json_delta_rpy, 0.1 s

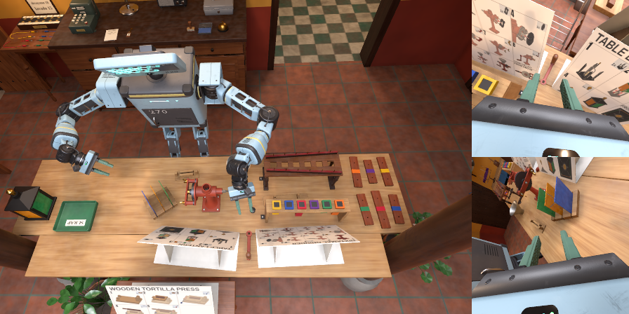R 398 -291 241, 13 80 -58, 69 -50 -53, 40. L 631 408 274, 60 14 -79, 23 -97 0, 42. Base. Camera 1059 432 1454, -51 -5 -86, -1 100 -5

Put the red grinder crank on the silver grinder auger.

{"left": {"position": {"x": -0.7, "y": 0.5, "z": -19.9}}}
